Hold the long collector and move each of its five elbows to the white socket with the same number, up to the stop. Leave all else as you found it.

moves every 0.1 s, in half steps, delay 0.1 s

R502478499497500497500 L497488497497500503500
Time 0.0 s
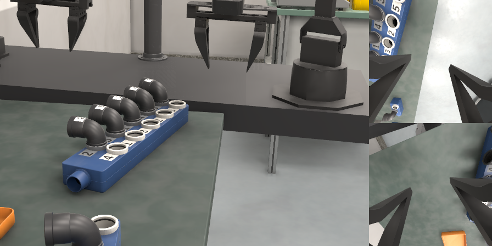C520 R437560506499600501598501482066 L519561479501600501598499481066

R505476496495508491500 L487490492497492505500
R512470492493520485477 L468494481499482509483
R524472483490542476500 L440498467503460514500
R534474476489562466500 L413504453504442520500
R544476468490578457500 L393506445510426524500
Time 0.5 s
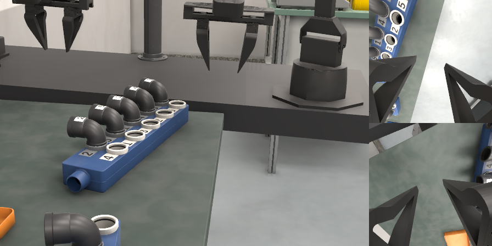C520 R439561506503600500596498472043 L516562477499600502599502490049

R550476462492586452500 L381506441513420525500
R554476461495588449500 L377506442517416524500
R554476461499588446500 L376508445518416523500
R554486461505586446500 L376508445523416524500
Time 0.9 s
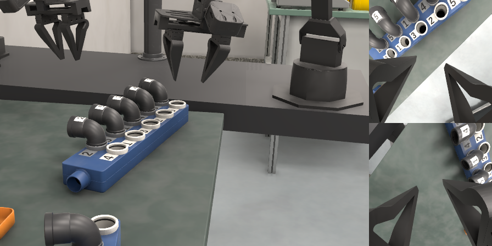C520 R446564500521597493571480432043 L500565469486599507593511535049

R554502459511584446500 L377508442525418523500
R553508457518582446500 L376504440527418523500
R553508457523582444500 L378502444530420521500
R552512459527578442500 L390498455527432518500
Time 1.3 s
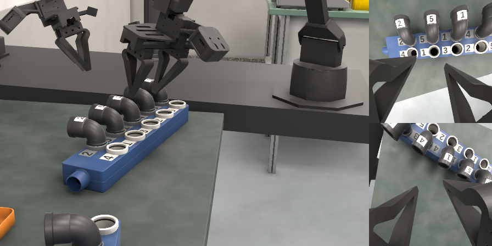C520 R455567495541590483523472407043 L481569460472595510563510577049

R552510461530574439500 L408494465522448516500
R545504466528564444500 L437490477515468512500
R535500471523552454500 L462484487
R523494480515536470500 L481482494500494506500
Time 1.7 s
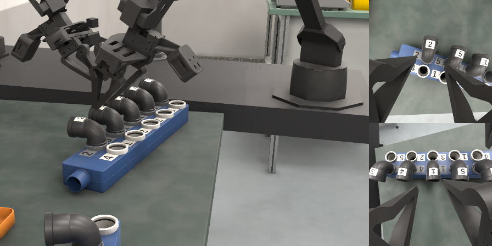C520 R463570489559577476476489404043 L466571453461591513532501595049

L491480497
hold
hold
R505488496499502496500 L491480499
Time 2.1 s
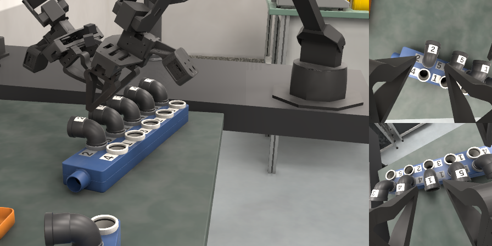C520 R466571487564572472461499408043 L465572453460591513530499595049

R521490493496502493500 L487488500
R539496489494502489500 L482500502
R554510486492502488500 L479522507497500503500
R561528486490502489500 L479544511498502501500
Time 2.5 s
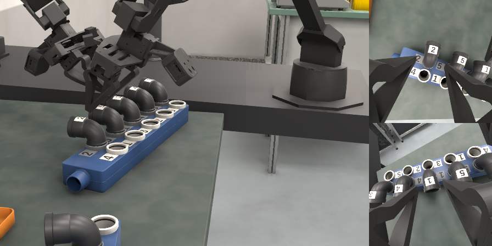C520 R467573486564571472460499408043 L464572453460591513530500595049

R553540488 L485552511500502500500
R541540490 L490550508
R528526489 L494534502
R520514491 L496520499
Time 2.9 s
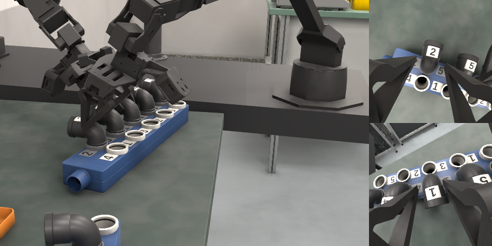C520 R474582485566569469459498409043 L462581454461591513531499595049

R511514496499500498500
R503522503503500501500
R494532508506498504500
R488554515509498508500
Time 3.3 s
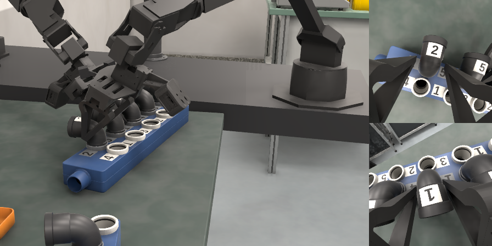C520 R475586484566569469459498409043 L462584454461591513530499595049

R486570520512498511500
R480584523513498515500
R480588523
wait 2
R479594526516498516500 L494486496
R478598529 L493482492497502503460
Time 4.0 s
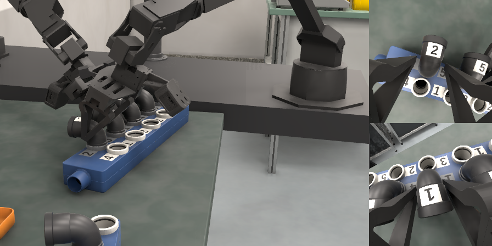C520 R475587484566569470460498408043 L462585454461591513530499595049

R478600529 L493480492495502504460
L494478494495502504468
hold
L492476494495496504500
L491462492494474506500
L492450490492448507500
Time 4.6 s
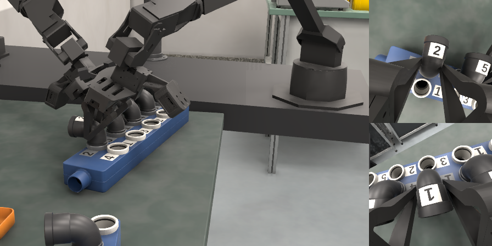C520 R475587484566569470460498408043 L462585454461591514530499595030

L492446488492426509500
L492446488492422509500
L491446486493450511500
L489444487493486511500
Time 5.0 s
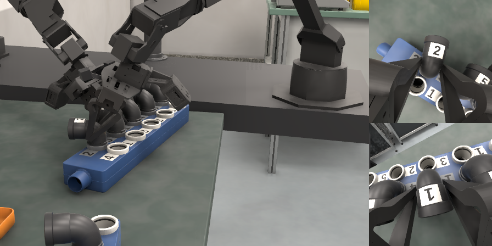C520 R475587484566569470460498408043 L462585453459591500499499600030

L488436489491524511500
L486426490490546514500
L485424492489562512500
L485424494489560512500
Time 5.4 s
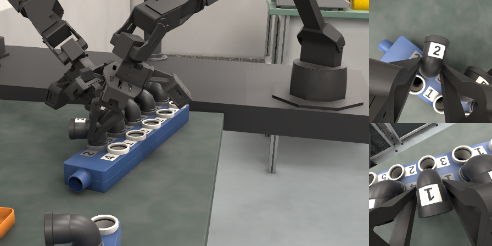C520 R476587485566569470460498408043 L462585453459591501501499600030

L487426492489522512500
L488428489489476512500
L487430487491440511500
L487430485491424511500
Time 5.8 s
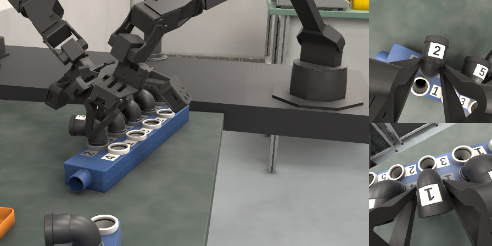C520 R476587485566568470460498408043 L463584454460591509520499598030

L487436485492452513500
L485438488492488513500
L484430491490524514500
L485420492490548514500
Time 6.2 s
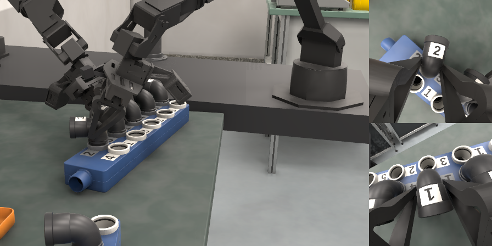C520 R476587485566568470460498408043 L463584453459591497491499600030

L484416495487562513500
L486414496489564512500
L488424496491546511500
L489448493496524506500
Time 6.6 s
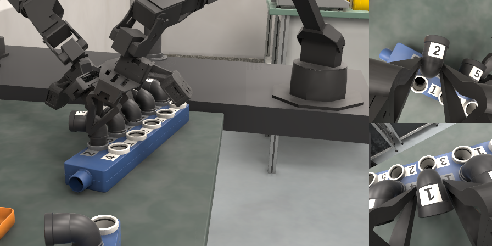C520 R476587485566568470460498408043 L463581454459591508520500598030

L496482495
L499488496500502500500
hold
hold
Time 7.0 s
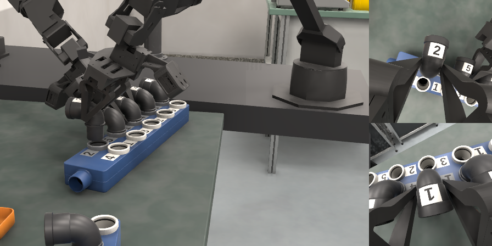C520 R476587485566568470460498408043 L462577454459591512530501595030

R487568517512498511500 L498462494494500508500
R497536509506498504500 L503446497491502511500
R505504503502500499500 L518444498486512509500
R511472496496500495500 L539440497480526503500
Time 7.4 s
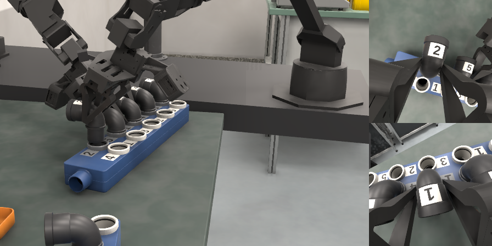C520 R476587485567568470461498408043 L462578454459590513531501595030

R511438496494500494500 L570444500472548497500
R511404496490500491500 L598452503463566489500
R512378498 L617454509459578486500
R511354496 L623454514459584484500
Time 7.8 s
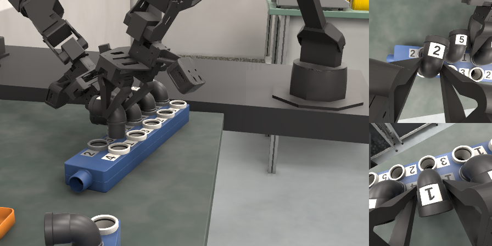C520 R476585485566569470460498408043 L473576456467594511558511581030

R506350487490498489500 L608456521461588484500
R499364473490494489500 L588460529465592482500
R488406445492490488500 L565464537470594480500
R477448413494488487500 L548466543474596479500
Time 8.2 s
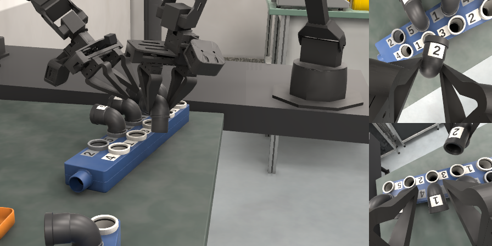C520 R476573484568567471462498407043 L491575459482598507591514539030

R472494404496488487500 L537466547478598478500
R473532414499492490500 L531464549482598477500
R486544446 L530464547485596475500
R500554475500498494500 L530466547491596473500
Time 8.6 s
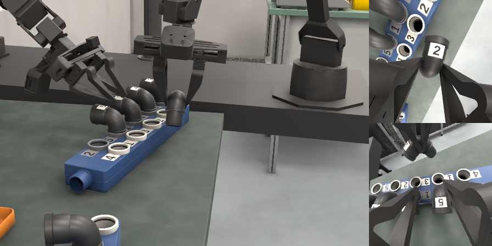C520 R471574470573563474468498405043 L497574466499600503599502483030

R509550495 L532466546495596474500
R509538497 L530468547499598473500
R505522496 L522466547502596474500
R504516499 L507466552506596473500
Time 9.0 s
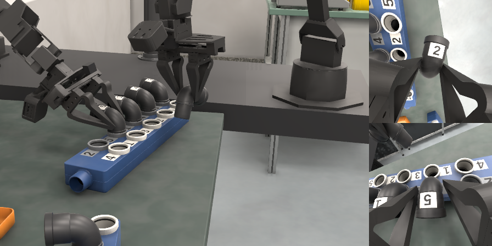C520 R471584469574563475469499405043 L502574474516599500574488433030

R501520502500500500500 L482472559512594473500
R497530505503500503500 L460478564517594469500
R493546511506498506500 L441482570521592468500
R489566516510498509500 L435490570523588467500
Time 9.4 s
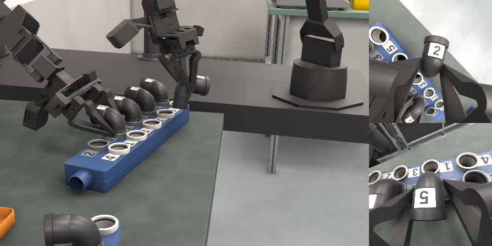C520 R471587469574563475469498405043 L500572483531595495526487404030

R485590524515498512500 L447500562518574473500
R479610530518498517500 L467508545514556480500
R477614531 L486506522506534492500
L499496503498516501500
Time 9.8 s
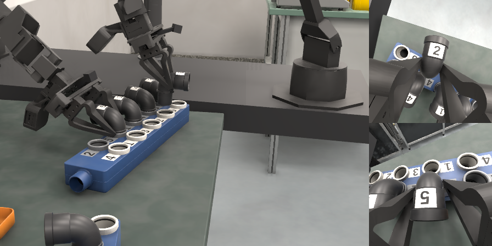C520 R471587469574562475470498405043 L493574494543590491484498401030

L503490495
hold
hold
hold
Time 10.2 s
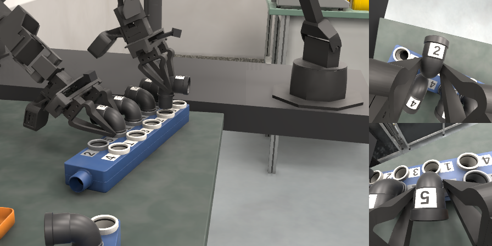C520 R471587469574562475470498405043 L493575494544589489480498402030

L498490494501500502500
L497502492504500499500
L500512494
L501520496503498497500
L499524498
L499530498
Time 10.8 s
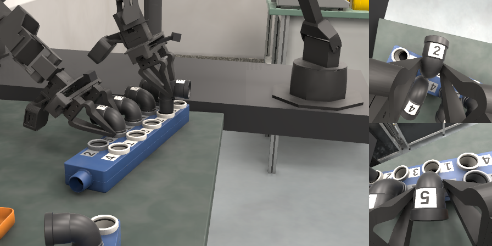C520 R471587469574562475470498405043 L494578493546588491480501402030

L501536502502502499500
L502536506504508499500
L502540506505520496500
L503540508505532496500
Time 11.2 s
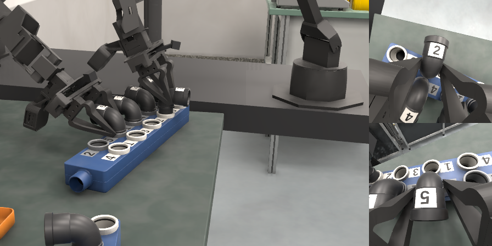C520 R471587469574562475470498405043 L494581493546588491479500402030

L504542507505540496500
L504544507507546496500
L505540509507548496500
L505536509507550496500
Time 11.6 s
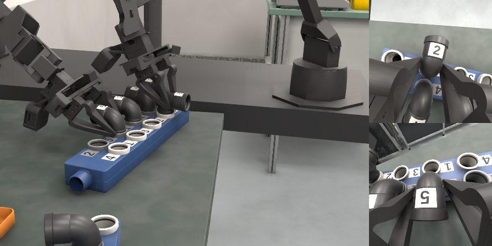C520 R471587469574562475470498405044 L493584493543588482461500408030

L505536509509554495500
L506536511510556492500
L506534511510544492500
L506534513510530492500
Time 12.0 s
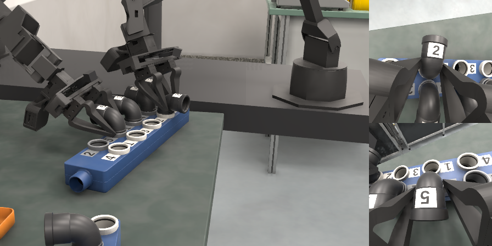C520 R471587469574562475470498405044 L493584492537588471441499419030

hold
hold
L502512506506506498500
L499496498501498502500
L497492497499498503500
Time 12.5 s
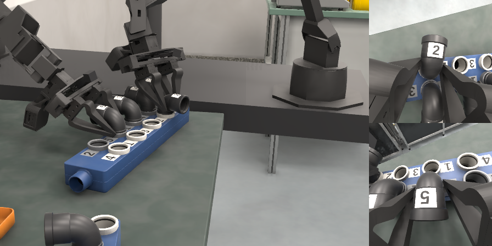C520 R471587469574562475470498405043 L493584492535588468435498424030

L497490497499496503516
hold
hold
L496490495
L496486495
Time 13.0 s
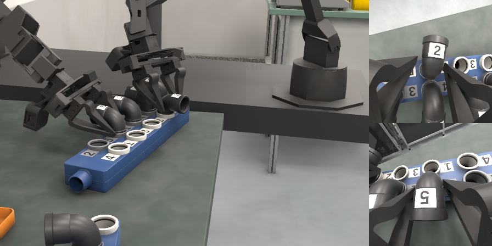C520 R471587469574562475470498405043 L493584492535588468435498424046

L494468494497500505500
L491446497499500509500
L485424507499500511500
L482408521501496516504
L474416555507492521500
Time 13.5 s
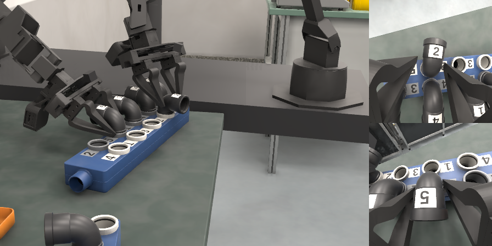C520 R471587469574562475470498405043 L493581493535588469436499424048

L466438587513488525500
L458464607516486528500
L458488607518488528500
L470522580515492520500
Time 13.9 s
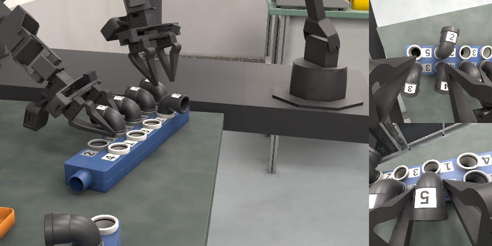C520 R471587469574562475470498405043 L489575505528594478441499419050

L482546546
L490546520504496507500
L496540508
L497522503501500502500
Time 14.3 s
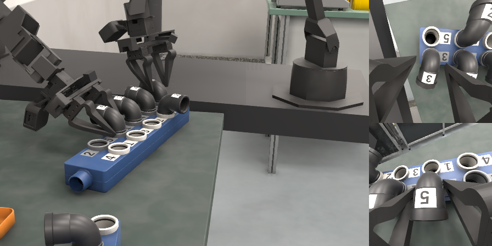C520 R471587469574562475470498405043 L486582513523596484444500417050

L496508501
hold
hold
L495494497500500500500
L494490496502500499460
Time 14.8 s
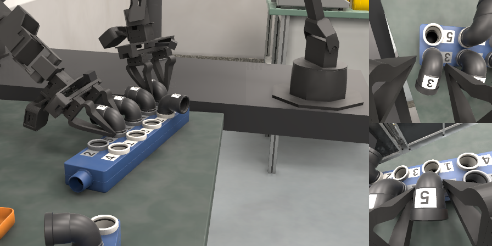C520 R471587469574562475470498405043 L486584513523596485444500417050

L494490494502500499460
L494488494503500501468
R477614531
L494486496499504503500
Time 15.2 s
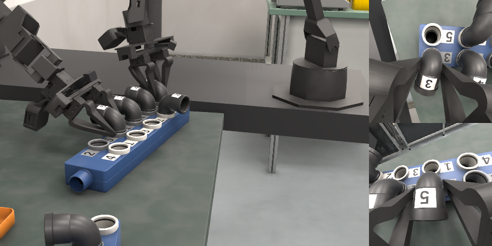C520 R472587469574562475470498405043 L486584513524596486444502417030

L495482497497518505500
L496476499496538506500
L496474499496554506500
L496474499496558506500
